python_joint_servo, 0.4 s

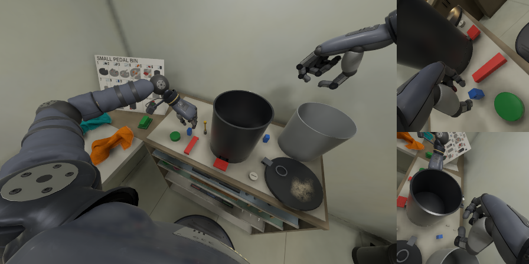R joints 122 41 -101 89 127 -67 -21, 536 -113 352, 0 0 -100, 39 92 0, 9, tips 17 30 106, 18 64 108, 7 44 74, -10 40 66, -21 39 59. L joints 61 65 -66 104 106 -64 -67, 488 247 77, 17 -1 -98, 5 100 0, 18, tips 15 -23 124, 15 -70 125, 6 -43 74, -10 -40 66, -21 -39 60. Torso joints 680. Base. Camera 120 32 546, 58 26 -78, 41 -91 0
right.servo_j([2.137, 0.716, -1.757, 1.550, 2.210, -1.163, -0.363])
right.gripper.move(0.009)
right.move_thumb(0.017, 0.030, 0.106)
right.move_index(0.018, 0.064, 0.108)
right.move_middle(0.007, 0.044, 0.074)
right.move_ring(-0.010, 0.040, 0.066)
right.move_little(-0.021, 0.039, 0.059)
left.servo_j([1.067, 1.137, -1.144, 1.807, 1.858, -1.121, -1.166])
left.gripper.move(0.018)
left.move_thumb(0.015, -0.023, 0.124)
left.move_index(0.015, -0.070, 0.125)
left.move_middle(0.006, -0.043, 0.074)
left.move_ring(-0.010, -0.040, 0.066)
left.move_little(-0.021, -0.039, 0.060)
torso.move(0.680)
base.move(0.000, 0.000, 0.000)

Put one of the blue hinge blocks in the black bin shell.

right.servo_j([2.135, 0.712, -1.756, 1.545, 2.211, -1.165, -0.365])
right.gripper.move(0.008)
right.move_middle(0.007, 0.043, 0.073)
left.servo_j([1.031, 1.127, -1.153, 1.790, 1.843, -1.089, -1.192])
left.gripper.move(0.019)
left.move_index(0.014, -0.070, 0.125)
